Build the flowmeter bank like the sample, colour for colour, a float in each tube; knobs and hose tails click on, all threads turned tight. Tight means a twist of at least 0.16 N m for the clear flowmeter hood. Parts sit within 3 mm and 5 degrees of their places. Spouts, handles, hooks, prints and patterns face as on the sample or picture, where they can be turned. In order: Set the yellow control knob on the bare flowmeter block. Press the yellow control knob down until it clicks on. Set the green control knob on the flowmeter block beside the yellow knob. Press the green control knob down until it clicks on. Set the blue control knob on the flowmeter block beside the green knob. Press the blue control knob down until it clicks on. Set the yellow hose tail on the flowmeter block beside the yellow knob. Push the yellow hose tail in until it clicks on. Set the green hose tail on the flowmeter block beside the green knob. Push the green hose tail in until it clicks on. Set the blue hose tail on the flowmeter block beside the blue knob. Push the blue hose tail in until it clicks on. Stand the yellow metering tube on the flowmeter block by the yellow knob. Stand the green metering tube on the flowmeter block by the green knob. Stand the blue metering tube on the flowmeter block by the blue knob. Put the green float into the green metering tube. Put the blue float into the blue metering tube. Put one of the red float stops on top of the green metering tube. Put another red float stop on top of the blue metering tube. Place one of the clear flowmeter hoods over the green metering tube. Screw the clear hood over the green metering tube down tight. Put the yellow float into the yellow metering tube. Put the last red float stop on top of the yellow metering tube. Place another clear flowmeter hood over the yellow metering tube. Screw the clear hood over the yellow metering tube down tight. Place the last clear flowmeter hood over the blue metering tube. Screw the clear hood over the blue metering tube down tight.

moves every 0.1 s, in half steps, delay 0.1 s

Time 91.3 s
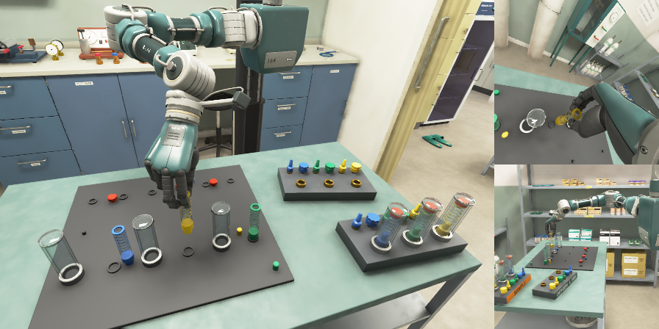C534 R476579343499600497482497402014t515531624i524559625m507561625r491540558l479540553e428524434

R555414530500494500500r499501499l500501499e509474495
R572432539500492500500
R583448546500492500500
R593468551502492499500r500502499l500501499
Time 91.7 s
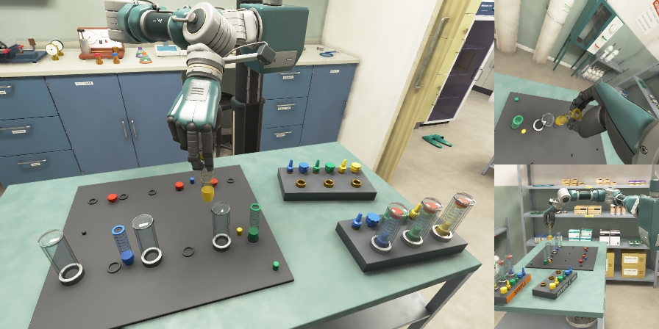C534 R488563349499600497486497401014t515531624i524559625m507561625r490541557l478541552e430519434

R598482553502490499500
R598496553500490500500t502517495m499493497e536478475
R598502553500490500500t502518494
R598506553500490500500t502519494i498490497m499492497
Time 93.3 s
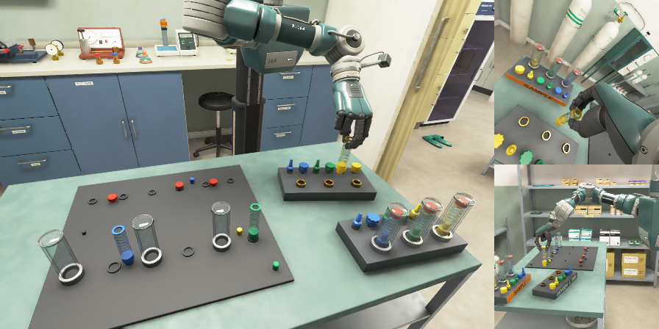C534 R569575390500600498513498401013t515532624i525559625m506561625r490543556l478542551e481511411

R581538544499492498500
R560542534500494500500
R537540521500496500500
R517530511
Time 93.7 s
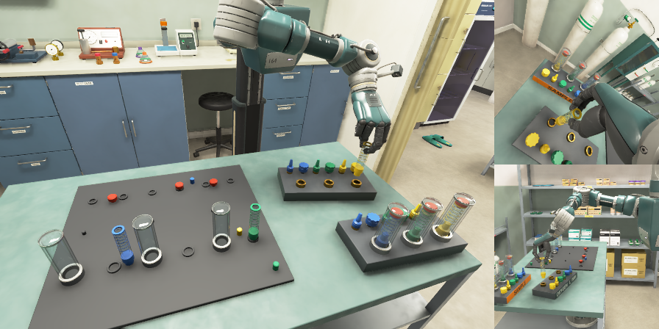C534 R584583398500600498519498402013t515532624i525559625m506561625r490543556l478542551e497515411

R504516505
hold
R501500502
hold
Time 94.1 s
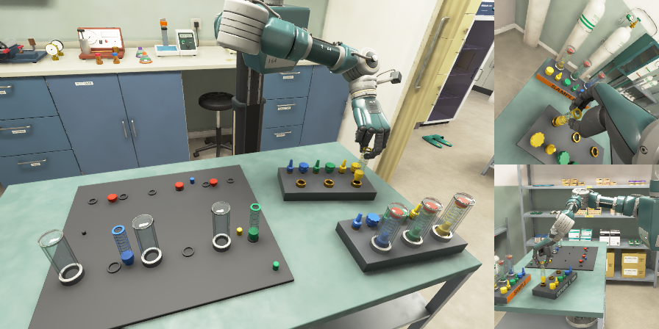C534 R584587399501600498519498402013t515532624i525559625m506561625r490543556l478542551e499517410

Rt503520493i497489496
hold
hold
hold
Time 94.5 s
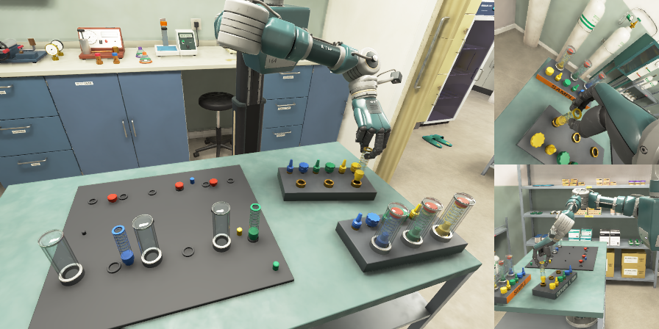C534 R585587399501600498519498402013t515532624i524559626m506560625r490543556l478542551e499517410

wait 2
R501504502
R499510503497500499500
R499514503
R501514504
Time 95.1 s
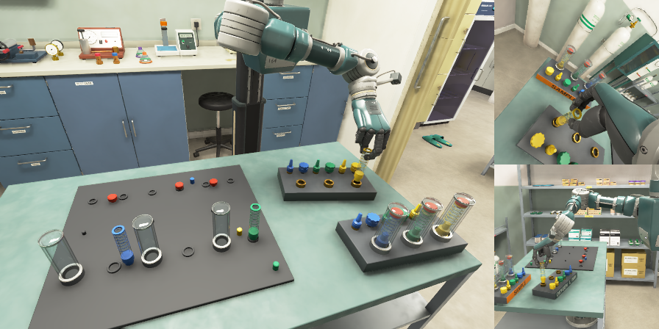C534 R585588398501600497519497402013t515532624i524559626m506560625r490543556l478542551e499518410

R501514504
R501512504
R499516503
R501518502
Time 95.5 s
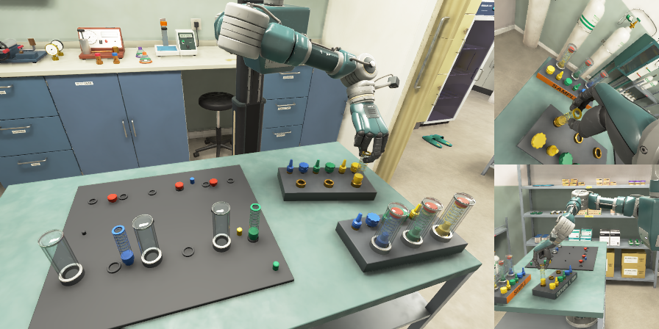C534 R585590399502600497519497402013t515532624i524559626m506560624r490543556l478542551e500520410

R499520503e502506499
R499522504e504502501
Re502508499
hold
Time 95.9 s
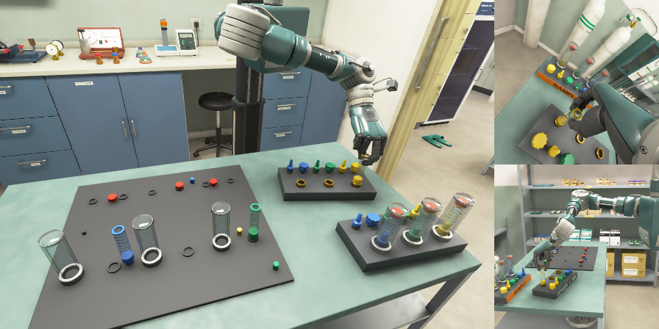C534 R585592398502600496519496402013t515532624i524559626m506560624r490543556l478542551e500520410

hold
hold
R499506504t502515495i499491497m499494498
R499500504t501505499i500497499m500498499
R499500503t500499500i500501500m500501500
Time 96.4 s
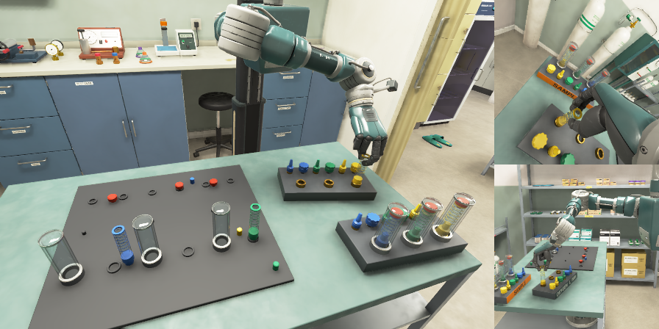C534 R585592398502600497519496402013t515532624i524559626m506560624r490543556l478542551e500520410

R499496504t500499500i499501500
R499484504t500499500i499502500m500502500
R499470503t500498500i500502500m500502500
R494452500t500495500i500507500m500506500r500499501l500499501e488474502
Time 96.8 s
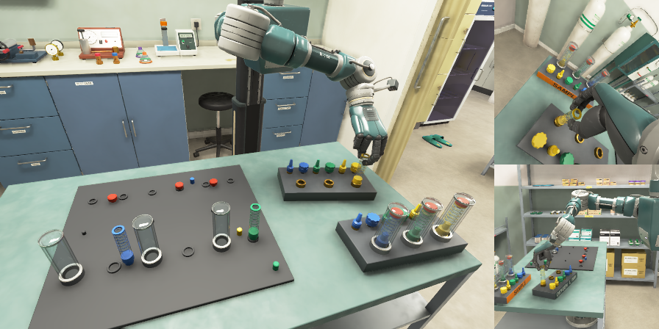C534 R585591398501600497519497402018t515529624i524561626m506562625r490543556l478542551e500520410

R485446494t500490500i500511500m500510501r500499502e475468502
R461452479t500493500r500498506l501498505e454472501
R437464462r500499504l501499504e428484499
R415478449500498500500l501498504e403490501
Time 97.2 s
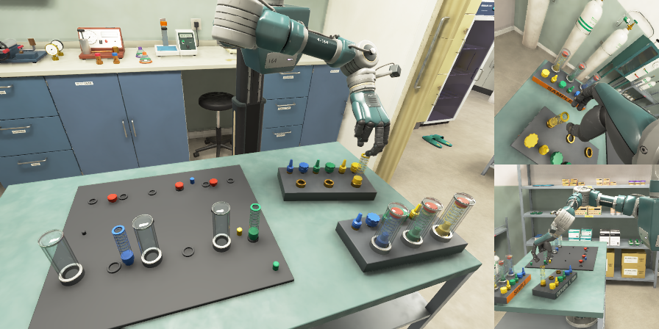C534 R581581396501600497519497402036t515521624i524572626m506571625r490541558l478540553e494514411

R405488444r500498503l501498503
R400494443r500498503
R402498442501498502500r500499503l500500502
R402502440e404512522
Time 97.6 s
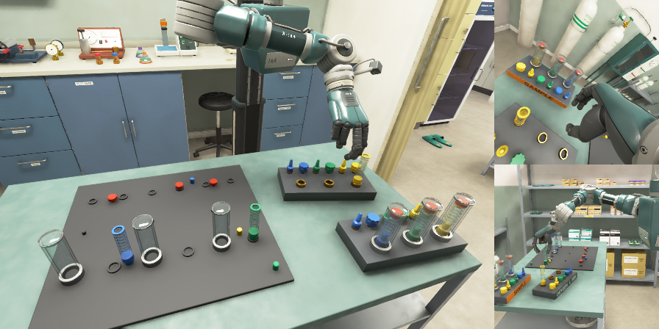C534 R561578385502600497520497402038t515520624i524573626m506573625r490539563l479538557e473514412

R402504440r500501502e408512527
R402504442498498501500l500501501e417512530
R402508442e422514533
R402510440
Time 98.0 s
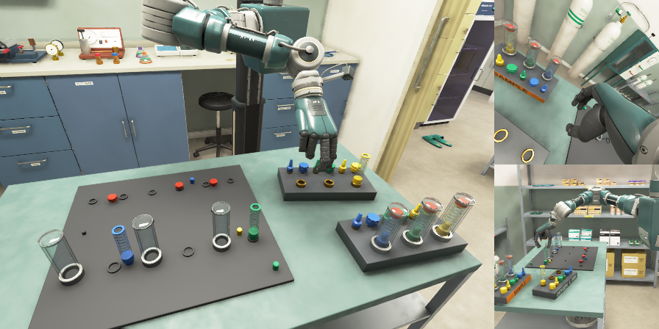C534 R541579372501600498522497402038t515520624i524573626m506573625r490540565l479538559e454516417

R402512440
R405518444
R413526449498498501500
R434534461e470514519
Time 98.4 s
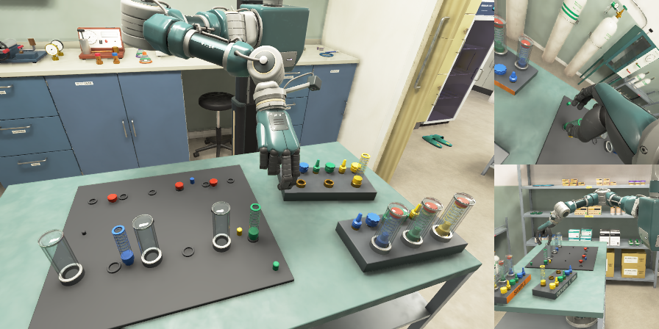C534 R520582359501600497522497402038t515520624i524573626m506573625r490540566l479539559e441520424

R458538476
R482532491
R494522500501500502500
R501508502
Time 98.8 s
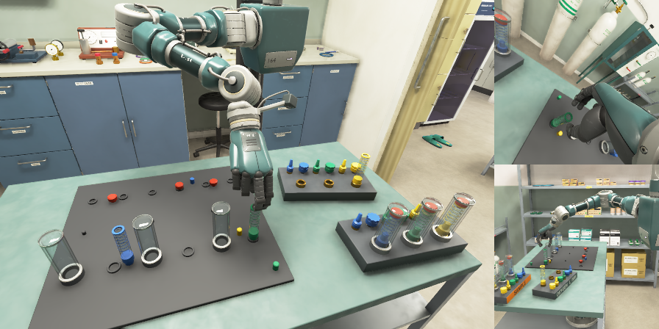C534 R510589353501600497523497403038t515520624i524573626m506573625r490540566l479539559e437523427

hold
R501500504
hold
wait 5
R501510504t500505500i500494500m500495500
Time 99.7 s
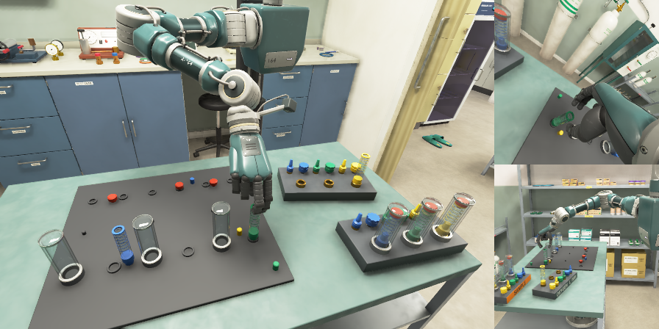C534 R510591353500600497523497403038t515520624i524573626m506573625r490540566l479539559e437524426

R503524503
R503532501t500505500i500493500m500495500
R503530501t500504500i500493500m500495500
R501522504t500504500i500493500m500495500
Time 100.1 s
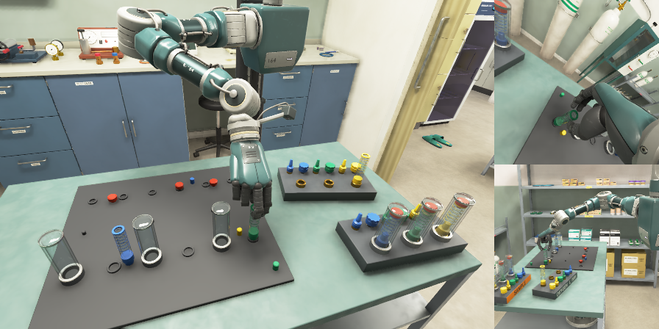C534 R510596353500600497523497403026t515526624i524566626m506567625r490540566l479539559e438525426

R499510504t500504500i500493500m500495500
Rt500504500i500493500m500495500
Rt500504500m500495500
Rt500501500m500499500
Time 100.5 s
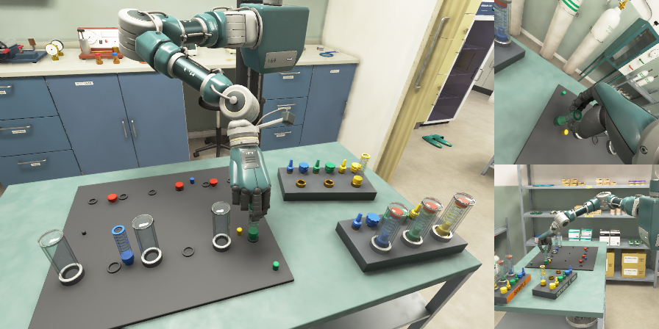C534 R510598353500600497523497403016t515528625i524558626m506561626r490540566l479539559e438526425

Rt501510498i499494498m500497498r500500499l500500499
Rt502518494i498491496m500493496r500500497l501500497
Rt503523492i497489495m499490495
Rr500500497l501501497
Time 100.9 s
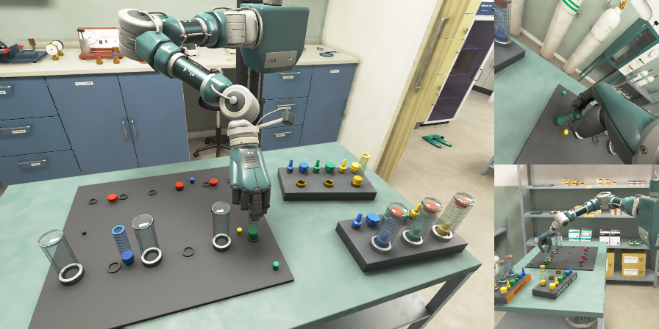C534 R510598353500600497523497403013t515530624i524556626m506560625r490540564l479539557e438526425

Rt502520493r500500497
Rr500500497l500500498
Rr500500497l500500498
R501490504
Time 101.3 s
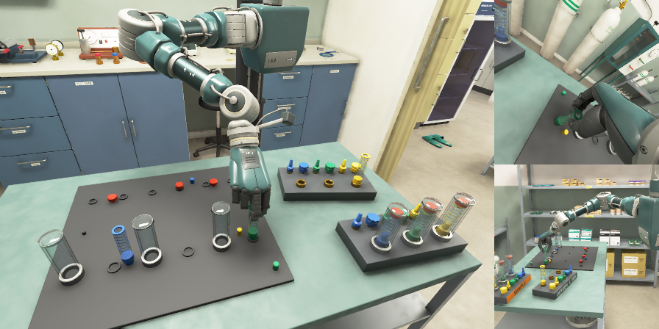C534 R510598353500600497523497403013t515531624i524557626m505560625r490540560l479540555e438526425

R501478504r500501497l500501498
R509466508
R521458518
R539454533r499501499l500501499e509484495
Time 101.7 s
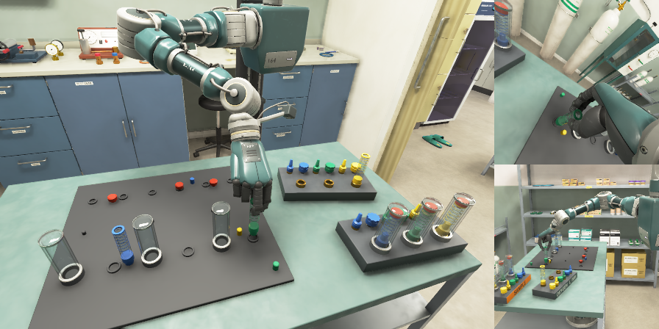C534 R511594354500600497523497403013t515531624i524557626m505560625r491541557l479541552e438525426

R560456552500500500500e518478490
R576462563e526478485
R583470569t501520493r500501499e535480480
R585474570
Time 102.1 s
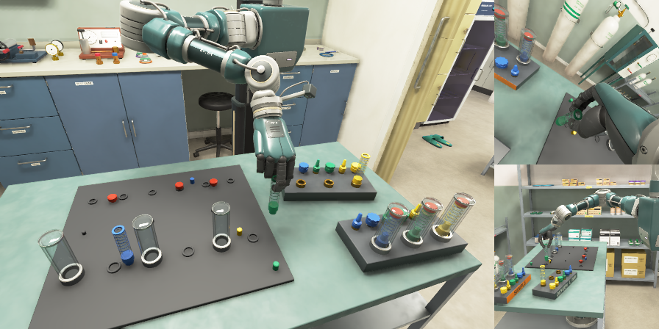C534 R523585364501600497523497403013t515531624i524557626m505560625r490542557l478541552e441521424

R585476570500502500500
R584480573
R584482573e567480473
R586486572
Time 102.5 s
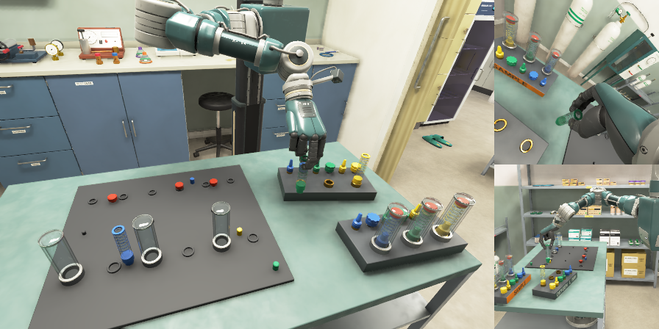C534 R541581378500600497522497402013t514531624i524557626m505560625r490542556l478541551e452518418

R586488572502500499500t502516495i498491497m501492497r500501500l500500499
R581498570t502519494i498490496m501491496
R571510560t502520493i498489496m500490496e576496482
R556522546t501513496i499492497m500493497e563502487
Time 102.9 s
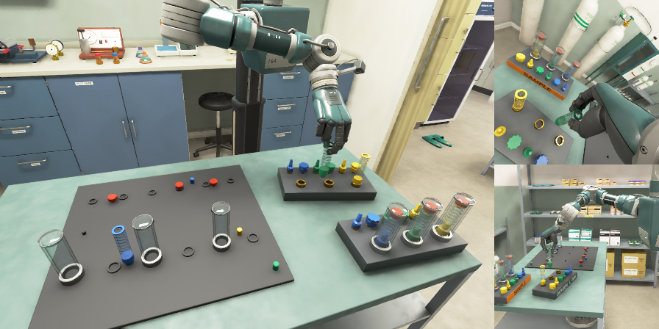C534 R558580392501600498522497402013t514531624i524557626m506561625r490543556l478541551e468515413

R534532531e544512492
R516532516
R504522507t502514496
R501512504
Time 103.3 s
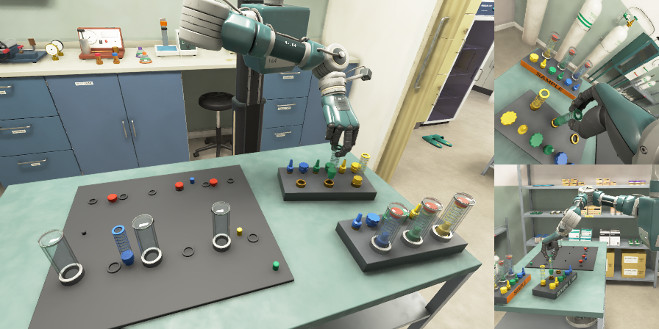C534 R565586397501600498522498402013t514530624i524556625m507561625r490543556l478541550e478516411

hold
hold
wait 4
R503504501498502505500
R505508502497502510500
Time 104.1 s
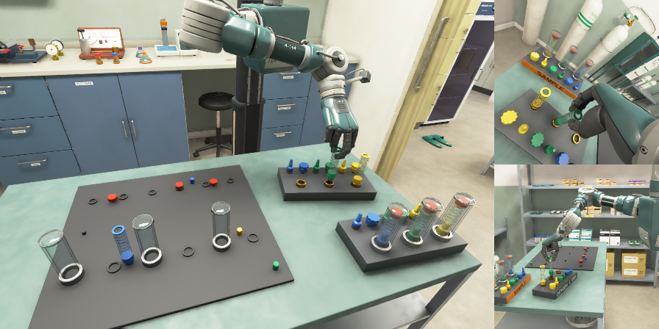C534 R564587397501600498522498402013t514530624i524556625m507561625r490543556l478541550e479517410

R507512502498500507500
R503512503t503515496
R499514503
R499514504
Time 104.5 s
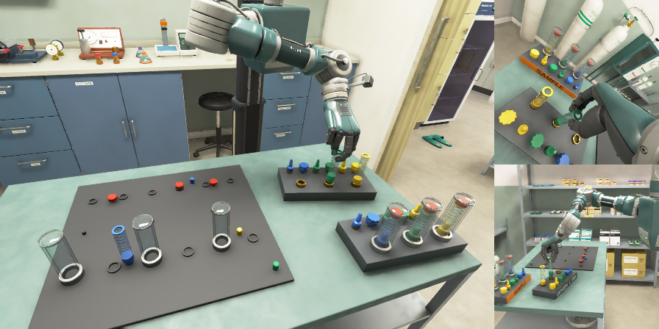C534 R565589397496600496521497402013t514530624i524556625m507561625r490543556l478541550e482518410

R501514504t503516495m499492497
R501516504t503518494i497491497m499492496
R501520502t503520493i497490496m499491496
R499522503t503520493m500490496
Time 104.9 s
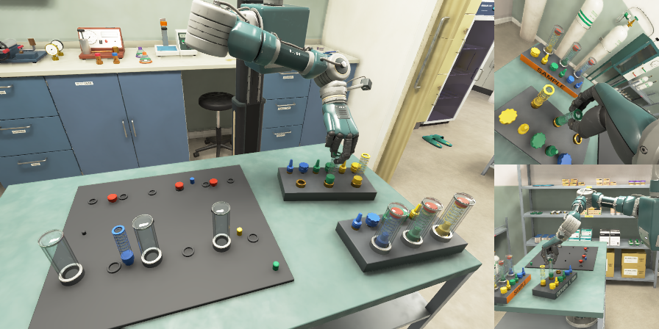C534 R565591397497600496522497402013t515531624i524556626m506560625r490543556l478541550e482519410

Ri498489496
hold
hold
R499506504t501510497i498495498m500495498
R499500504t499500500i499500500m499500500
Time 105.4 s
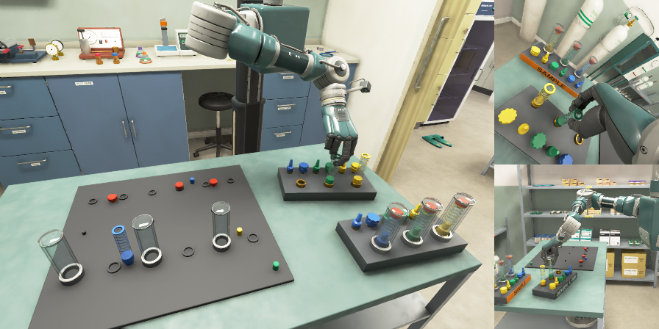C534 R565592397497600496521497402012t516531624i524556626m506560625r490543556l478541550e482520410

R499498504t500499500i500501500m500501500
R499496504t500499500i500501500m500502500
R499484504t500499500i500502500m500502500e499484503
R499470504t500498500i500503500m500502500
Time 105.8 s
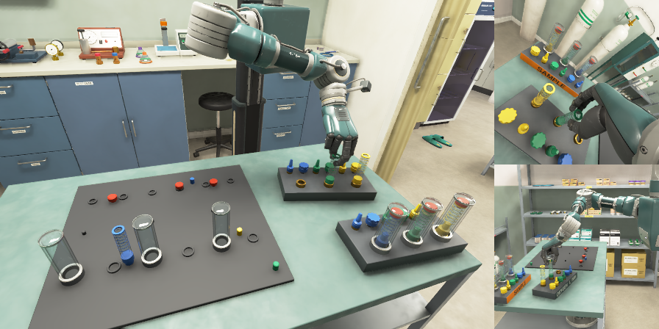C534 R565592397496600496521497402017t515529624i524558626m506562625r490543556l478541550e482520410

R496454501t500491500i500513499m500508500r500498503l501498502
R485450494t500491500i500514499m500509500r500497504l501498505
R457454479t500495500i499510500r500498507l500499504
R429466465m500503500l500500506
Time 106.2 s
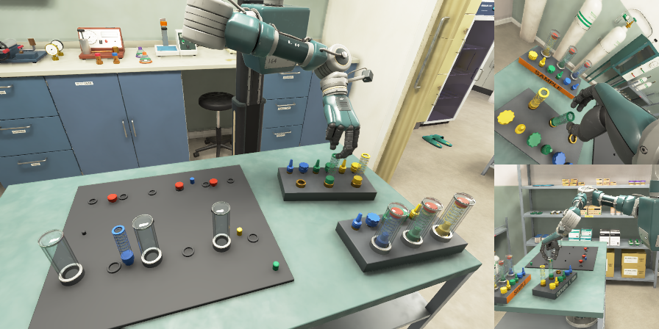C534 R564584397497600496522497402033t515521624i524570625m506570625r490541559l479540553e479515411

R411476454500502500500r500500504e398496522
R403486451499502498500e400502530
R401492451r500500502e396512535
R399494450l501500501e400516542
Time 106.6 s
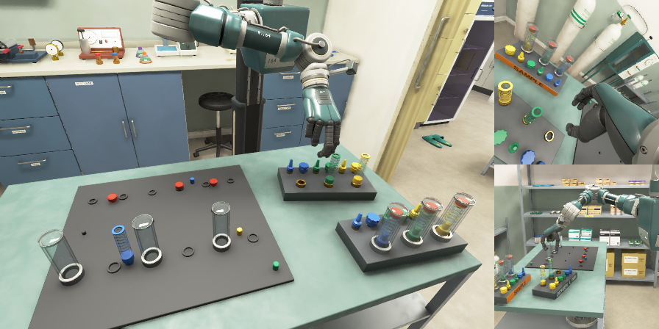C534 R546579387497600497521497402038t515520624i523574626m506572625r490540564l478540559e460514415

R399496450500502500500
R399498450
R400498447500502500500
R400500447
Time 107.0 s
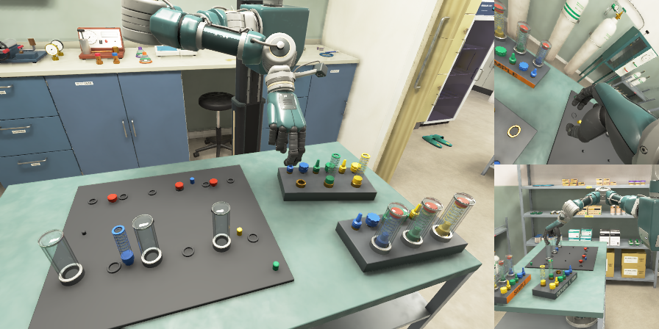C534 R525578377498600497520497402038t515520624i523574626m506573625r490540566l479539559e441518425

R399502450499502498500e440522548
R399502450e447516548
R399502450
R400504449500502500500
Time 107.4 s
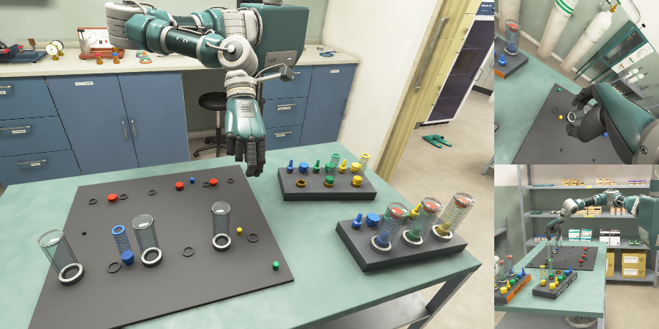C534 R503579365499600497519497402038t515520624i523574626m506573625r490540566l479539560e428522435

R400504449
R398506448
R399506450497502499500
R399506450
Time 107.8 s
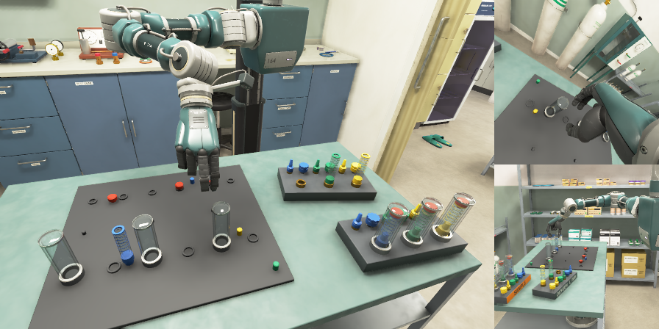C534 R482580354499600498518498402038t515520624i523574626m506573625r490540566l479539560e422526442

R399508450500502500500
R400512449500502500500
R404516453
R409522457e514494487
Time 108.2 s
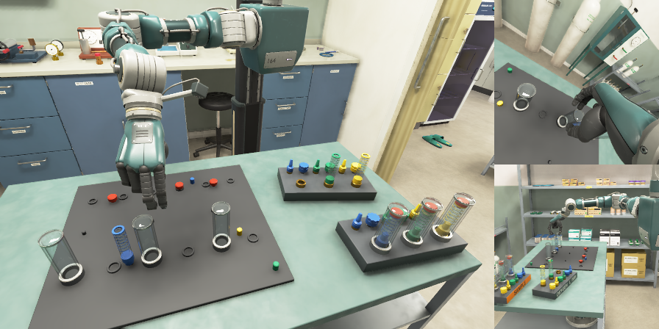C534 R461582343500600498517498401038t515520624i523574626m506573625r490540566l479539560e420528443

R429528465500502500500
R452530476
R476530491
R494520500498500501500
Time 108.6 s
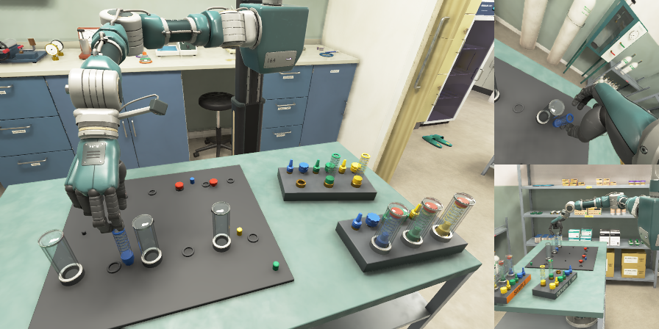C534 R445588335501600498516498401038t515520624i523574626m506573625r490540566l479539560e422527440

hold
hold
R501498504
hold
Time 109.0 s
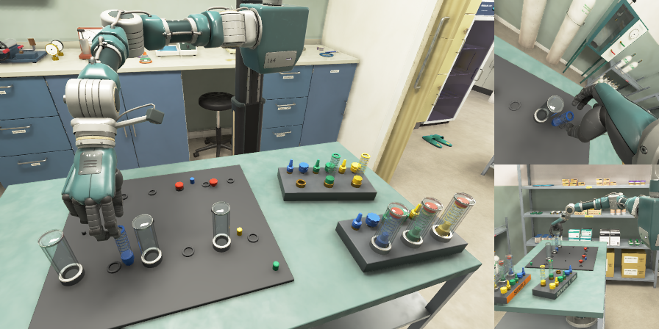C534 R444591335500600497516497401038t515520624i523574626m506573625r490540566l479539560e423528440

hold
hold
hold
hold
R504496505
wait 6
R502512506t500504500i500494500m500495500
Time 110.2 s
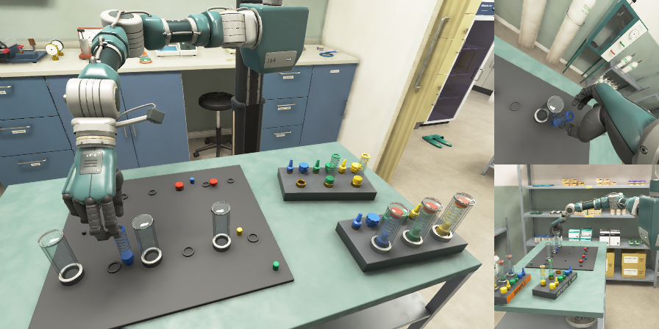C534 R444591335500600497516497401038t515520624i523574626m506573625r490540566l479539560e423528440

R503524503
R503532503t500504500i500494500m500495500
R503530503t500503500i500494500m500495500
R501522504t500503500i500494500m500495500
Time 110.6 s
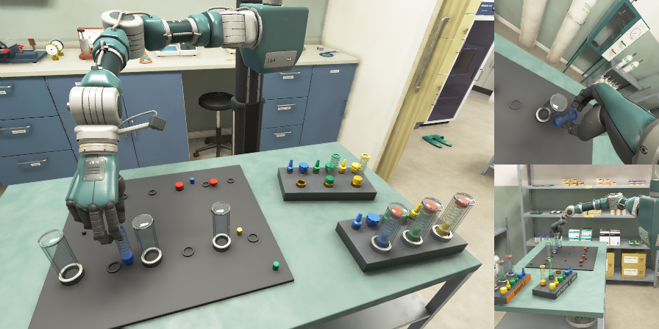C534 R445595335501600497516497401029t515524624i523568626m506568625r490540566l479539560e423528439

R501508504t500503500i500494499m500495500
R501500504t500504500i500494499m500495500
Rt500504500i500495500m500495500
Rt500501500i500496500m500495500
